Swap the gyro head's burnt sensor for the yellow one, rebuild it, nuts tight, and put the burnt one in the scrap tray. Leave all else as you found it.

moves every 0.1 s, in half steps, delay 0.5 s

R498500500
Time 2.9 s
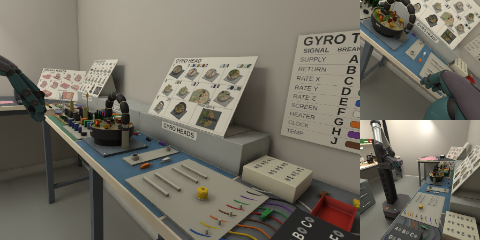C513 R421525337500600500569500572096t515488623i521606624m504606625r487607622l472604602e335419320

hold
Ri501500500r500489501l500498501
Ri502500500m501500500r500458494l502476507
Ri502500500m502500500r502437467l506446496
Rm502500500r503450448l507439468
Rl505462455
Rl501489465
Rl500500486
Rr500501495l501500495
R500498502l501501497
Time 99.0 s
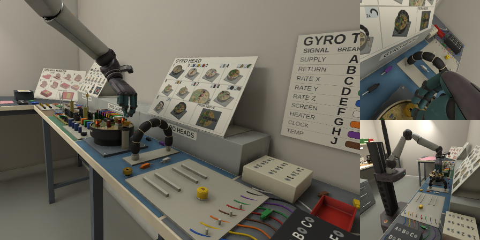C513 R452542445500600501575500434004t515538624i524557625m506557625r490540566l478539560e396450385

R496512496500378502500e460426447
R496512498498362500500e458418431
R496512498498358500500
R494512498498358502500i501503501m500503501
R496512496498358502500
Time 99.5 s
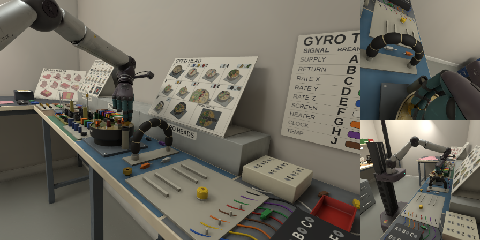C513 R452546445501600500523500403003t515538624i524556625m506556625r490540566l478539560e403466399

R496512496498358502500i501504502e507444406
R496512494498358500500i501505502m501503502e525456405
R496512492498368500500m501503502
R496512492498386500500i501506502m501503502
R498514492498404502500i501506502m500504502
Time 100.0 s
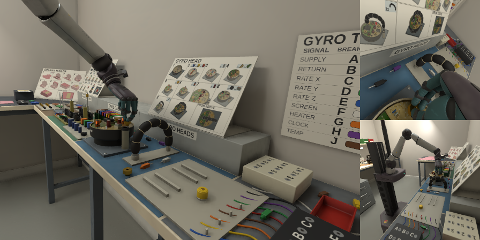C513 R452546444500600500595500467002t515537625i523554624m506555624r490540566l478539560e395449384

R498516494498412502500i501506502
R500516494498416502500
R500516494498416502500
R502516494500416502500
R502518494498408502500
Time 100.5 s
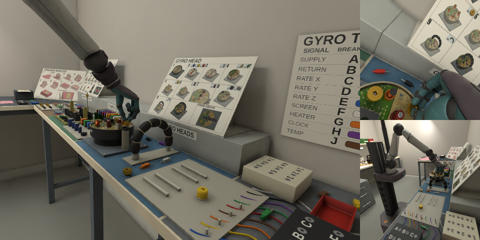C513 R452546444501600500581500559003t515537624i523555625m507556625r490540566l478539560e400440364

R502516494498394502500i502507503
R504514494498378502500
R504514494500368502500
R504514496500362502500
R504516496498358502500i502507502
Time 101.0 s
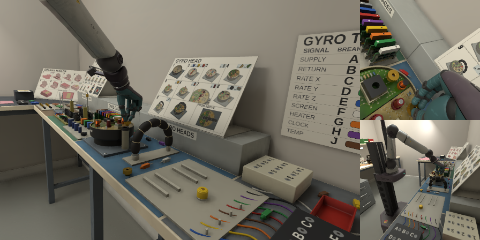C513 R452546444501600500531500595003t515537624i523555625m506556625r490540566l478539560e423446347

R502516498498358502500
R500516498498358502500i502506501e506588640
R500516498498358500500m501500500e482564649
R500516498498358498500m500499500e465548655
R500502498496380498500i502505501e450510632
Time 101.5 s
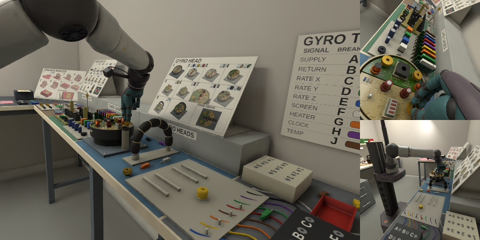C513 R452545444501600500443500582005t515537624i524556626m506558626r490540566l478539560e453479336

R500476498496424498500m500499500
R502460498m500499500
R500462496i500500499
R498480496i498496499m500499499
Ri498495499
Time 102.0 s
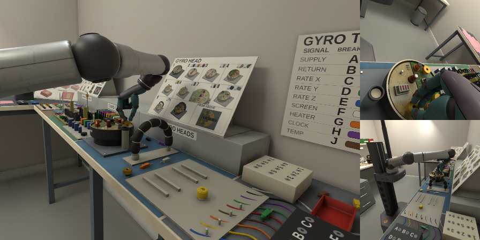C513 R452545444500600501400500491005t515538624i524557626m507558626r490540566l478539560e454496363

hold
hold
R500502496500546500500
R500506496500592500500
R502506494502628500500
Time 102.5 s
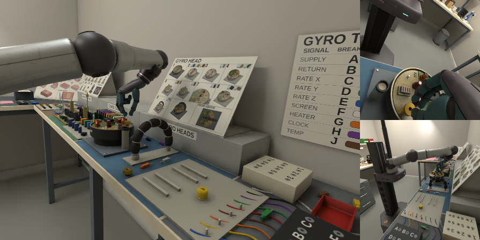C513 R453540444500600500405500469005t515538624i524559626m507557625r490540566l478539560e449494374

R500502494502638500500
R498498494502640500500e510436352
R496498494504640502500
R496498496504640500500
R494498496504640500500
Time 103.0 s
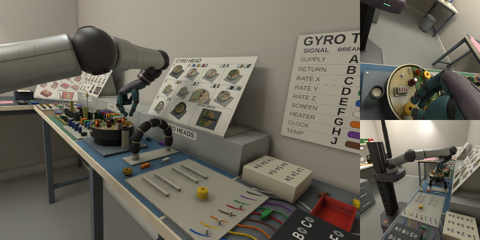C513 R453541444501600499400501500004t515538624i524556626m507556625r490540566l478539560e451492368

R494500498502640500500
R494502498502636500500
R496500500504620498500
R498496500504604496500
R500492498504592496500e352424582
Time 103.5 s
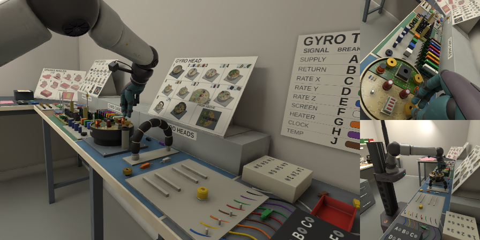C513 R453541443501600498450502586004t515538624i524556626m507556625r490540566l478539560e452477339

R500492498504586498500e370450578
R500492498502582498500e390470573
R500492500502580498500e406484569
R500492502500584498500e424496566
R500494502500600496500e442508570
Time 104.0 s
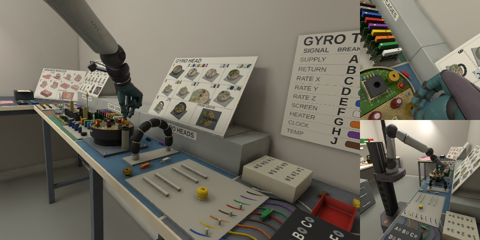C513 R451542443499600498537502593004t515538624i524556626m507556625r490540566l478539560e422445345

R500496502500618496500
R500496502500632496500
R500498502500638496500
R500504502500640498500
R498512500498640498500
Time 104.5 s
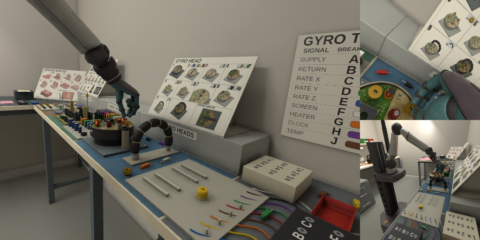C513 R451542444498600499585502553004t515538624i524556626m507556625r490540566l478539560e399438360

R498522500498640500500
R498530500498624500500
R498528498498546500500
R500520496500456500500
R496512496500390502500
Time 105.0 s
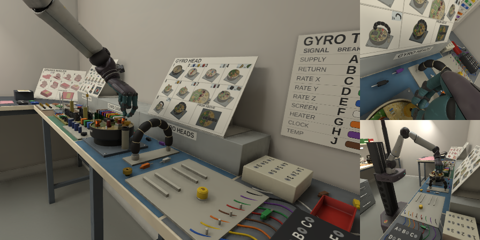C513 R452542444500600501591501459004t515538624i524556626m507556625r490540566l478539560e394446379

R496512496500366502500
R494512498498360502500i501503501
R494512496498360500500m500501501e501440406
R494512496498358500500i501504502e521452405
R496512494498362502500i501505502m499502502e537464409
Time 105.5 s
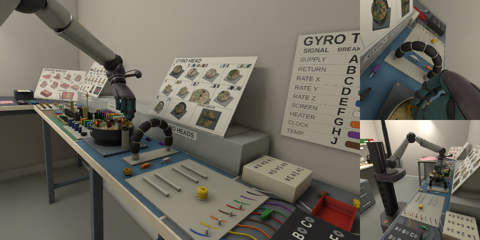C513 R452546444501600500568500427002t515538624i523554625m507556625r490540566l478539560e397457393

R496512492498378502500i501506502e548478423
R496514492500398502500e560492432
R498516492500412500500i502506501m500503501e578506434
R498516494500418502500e600518429
R498516494498418502500i502505502e616534425
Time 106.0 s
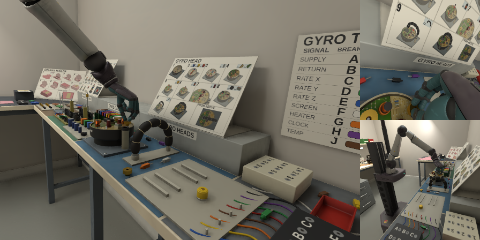C513 R452546444500600500598500521002t515537625i523553625m506555625r490540566l478539560e394442373

R500516494498418502500i502505502m501503502e630552418
R500516494498412502500e647580412
R500516494498400502500i502506502e669620405
R500514494498386504500i501507503
R502514494500372504500
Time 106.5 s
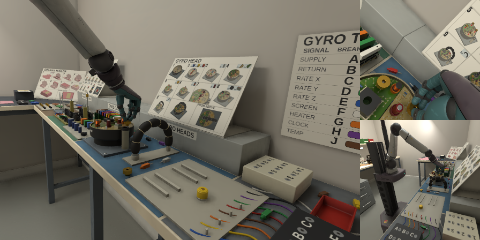C513 R452546444500600500559500581003t515537624i523556624m506556625r490540566l478539560e408440357

R502514494500364502500
R504514496500360502500i502507502
R502516498498358502500
R502516500498358502500m500502501
R500516498498358500500e498582644
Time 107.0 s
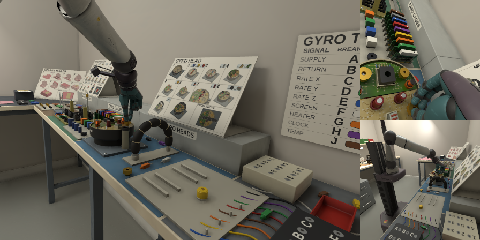C513 R452545444501600499490501600003t515537624i524555625m506556625r490540566l478539560e438458338

R500514498498358500500
R500512498498364500500
R500490498496402500500i501503501
R500466498496446498500
R498460496i501502500
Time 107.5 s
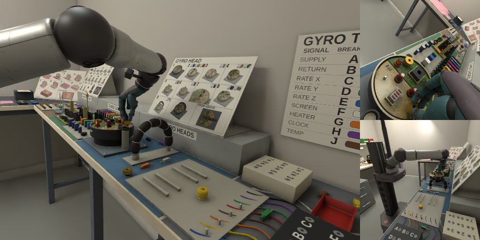C513 R453545444500600501409500542004t515538624i524558626m507556625r490540566l478539560e456488348

Ri499497499m500499499
Ri499496499m500498499
hold
hold
R500498498500526500500t500489500i500510499m500510499
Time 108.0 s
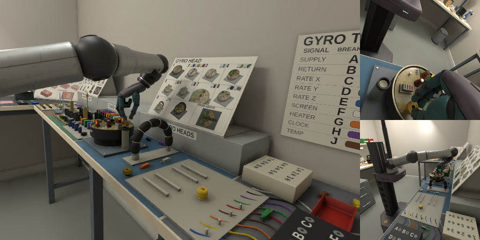C513 R453543444500600500405500469007t515538624i525561627m507559627r490540566l478539560e450496373

R500498498500552500500t500486500i500513499m500513499
R500498496500584500500i500511500m500511500e534488417
R500500496502602500500
R498500496502614500500
R498498498502618500500
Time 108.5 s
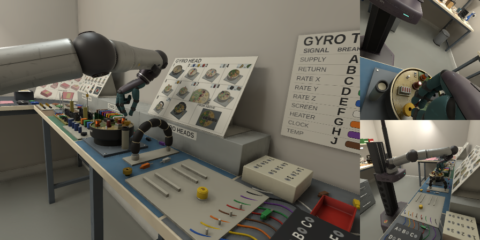C513 R453540444500600500405500469005t515537624i524557626m507557626r490540566l478539560e449494374

R498498498502620500500e501442382
R498498498502622500500
R498500498504620500500
R496500498504618500500
R498500498504604500500
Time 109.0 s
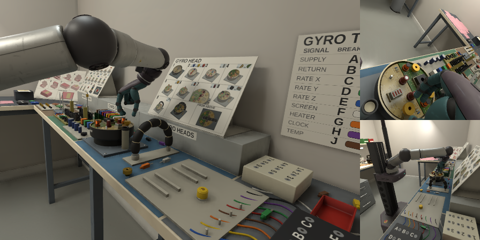C513 R453540444501600499406501535031t515524624i524570626m507570625r490540566l478539560e454489357

R498498498504586500500
R500498498502554500500
R500498498502526500500
hold
hold
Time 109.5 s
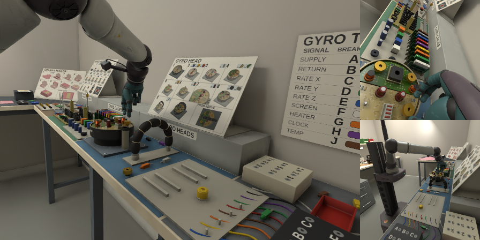C513 R452540444500600499468501595031t515524624i524570626m507570625r490540566l478539560e449472336

hold
R496516498500500498500
R496530498
R496538498
R498532498
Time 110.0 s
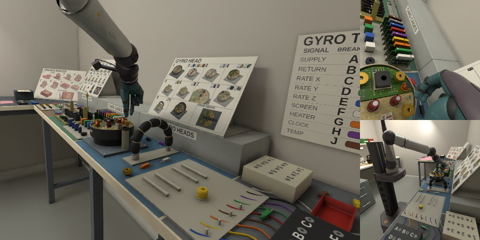C513 R452540444499600500499500600031t515524624i524570626m507570625r490540566l478539560e438458336

R498526498
R498524498
hold
hold
R500500500
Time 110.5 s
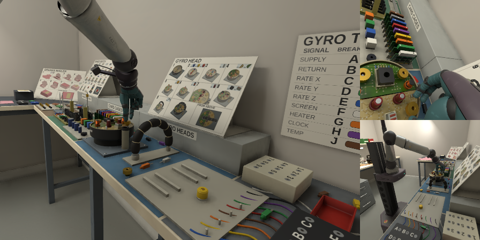C513 R452545444500600500499500600031t515524624i524570626m507570625r490540566l478539560e439458337

Rt500505500i500494500m500495500
hold
Rt500505500i500494500m500495500
Rt500504500i500494500m500495500
Rt500499500i500494500m500495500
Ri500498499m500497500
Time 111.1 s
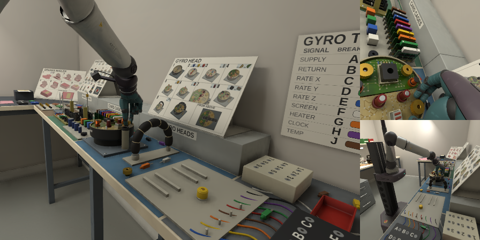C513 R452549444500600500499500600031t515524624i524570626m507570625r490540566l478539560e440460338

Rt501508498i499496498m500498498r500500499
Rt502516496i498494497m499496497r500500497l501500498
Rt502520494i498491497m499493496
Rr500500497l501501497
Rt501517495r500500497
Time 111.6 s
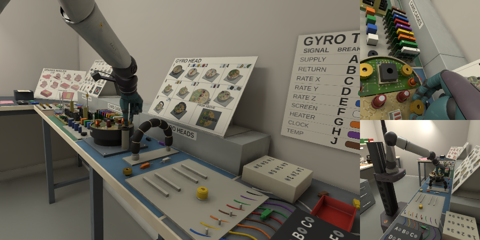C513 R452549444500600500499500600020t515527625i524562626m507563626r490540566l478539560e440460338

Rr500500497l501500497
Rr500500497l500500498
hold
Rr500501497l500500498
R498492498
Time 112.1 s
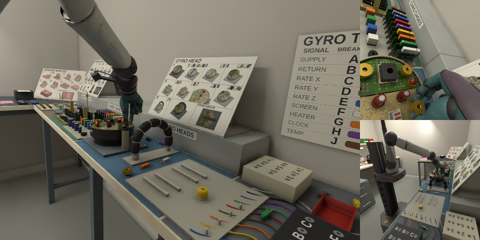C513 R452549444500600500499500600017t515530624i524562625m506562625r490540563l479539557e440460338

R498486498m500493498l500501498
R498480498r499501498
R500476498
R500466496
R500454488r500502499l500501499
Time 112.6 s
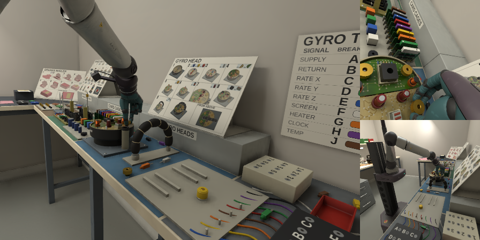C513 R452549444500600500499500600017t515529624i524562625m506562625r490540559l479540553e440460338

R503446452500498500500e484484446
R507446408e479484407
R512450370500496500500
R514454352500494500500
R513460346498494502500
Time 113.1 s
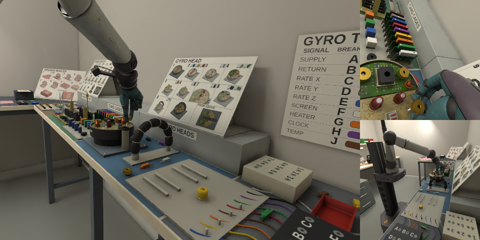C513 R452544444500600500499500600017t514530624i524562625m506562625r490541557l478541552e439458337

R514472348498494502500
R512508360498494502500
R510552378
R507600408500496502500
R506628434
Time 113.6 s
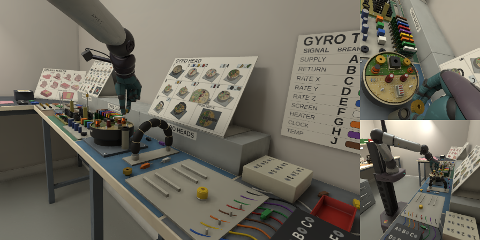C513 R454533422501600500497500600017t514530624i524562625m506562625r490543556l478542551e433455317

R503634458500498500500
R501624472e542552491
R498602484
R498578492
R498550498
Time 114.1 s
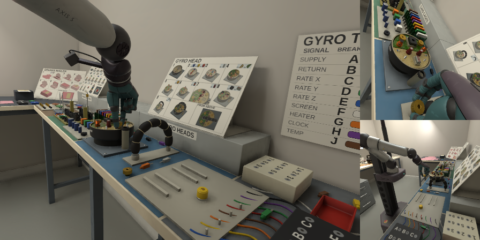C513 R457542395500600500493500600017t514530624i524562625m506562625r490543556l478542551e426460293

R498530500t502512497i499493498m500494497
Rt501504499i500498499m500498499
Rt500499500i500501500m500501500
Rt500497500i500503500m500503500
Rt500495500i500505500m500505500
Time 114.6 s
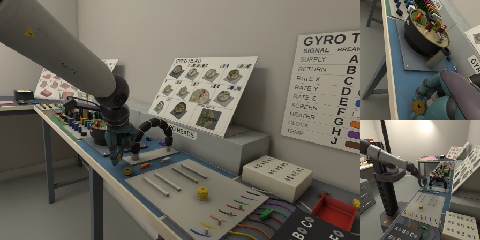C513 R457566390500600500493500600017t514530624i524562625m506562625r490543556l478542551e434470291

Rt500494500i500508500m500507500r500498504l500499501
Rt500498500i500505500m500505500r500499504l501498505
Rm500502500r500498507l500499504
Rl500499503
Rr500500503l500500502
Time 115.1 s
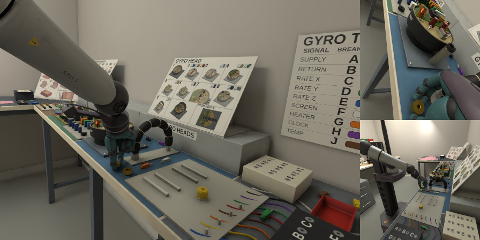C513 R457568390500600500493500600022t514527624i524564625m506564625r490543556l478542551e436472292

Rr500500502
Rr500500502l501500502
hold
Rr500500502l500500502
R498494500
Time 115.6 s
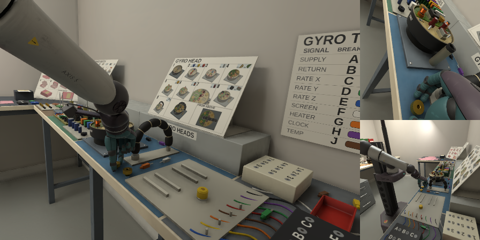C513 R457568390500600500493500600031t514524624i524570625m506570625r490541563l478540556e436472292

R498466500l500500501
R498430502t501504500i500495500m500495500
R496392508
R494366516t500504500i500494500m500495500
R491352528t500504500i500494500m500495500
R485354542i500494500m500495500
R476392577t500504500i500494500m500495500e489456550
R465436611t500504500i499495500m500495500e514462584
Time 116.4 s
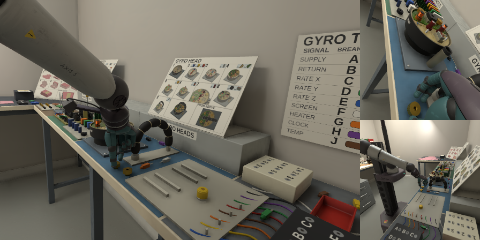C513 R457563390500600500493500600029t515525624i524569626m506569625r490541566l478540559e434470291

R462478631500514502500t500504500m500496500e515454612
R464500627500532500500t500504500e488438624
R471508599500558500500t500504500
R476508569500576498500t500505499i500497499m500497499r500500499
R483506547502584498500t500501500i500500499m500499500
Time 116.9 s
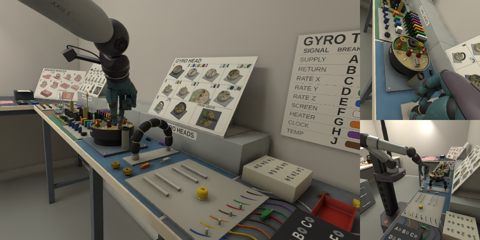C513 R455534397501600500493500600014t515531624i524559626m506560625r490541566l478539559e424458294

R489502536502580496500i500501500m500501500e373434614
R493500530502570496500t500499501e397458595
R495498526502564498500m500501500
R493498524502562498500
R493498528502568498500
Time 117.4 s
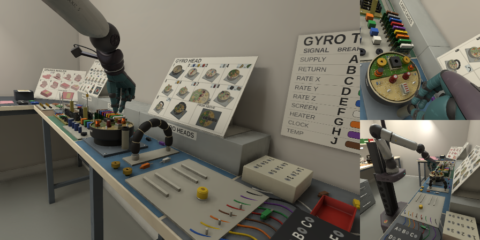C513 R449533422499600498521502598003t515537624i523555625m506556625r490541566l478539559e418443320

R491500532502576498500
R491502536502582498500r500500501
R489504544500596498500
R488504552500612498500
R484506559500624498500e536554631
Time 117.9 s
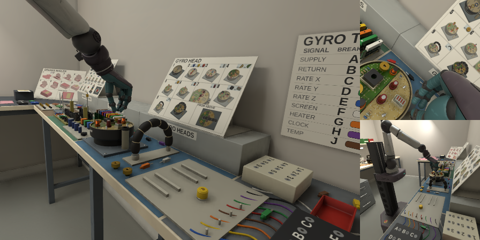C513 R446534429499600499568501574005t515537625i523556625m506556625r490541566l478539559e397434341

R480508559500628498500e534570641
R480510557500630498500e530586643
R480510557498630500500
R480510557498630502500
R482510557500628502500
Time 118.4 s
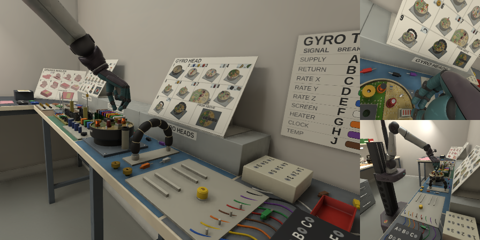C513 R444535438499600500599501517005t515537625i523556625m506556625r490541566l478539559e397437358

R483518549500608502500
R487528536500584502500
R493526518500552502500
R496516506500526502500
hold
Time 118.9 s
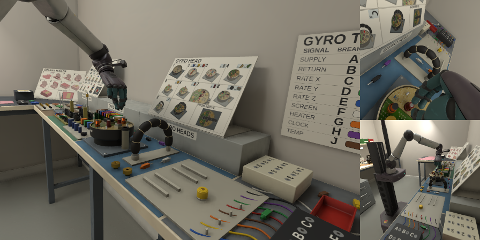C513 R441536452501600500570499428005t515537625i523556625m506556625r490541566l478539559e403455388

hold
hold
hold
hold
R502498498
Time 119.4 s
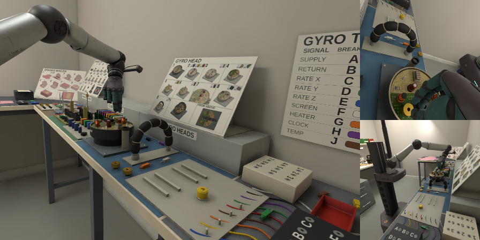C513 R438540459501600499518499402005t515537625i523556625m506556625r490541566l478539559e405474403

hold
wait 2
R502524496
R502548494500492500500e510508502
R502556494500456500500e500482488
R500540496502414502500e487446468
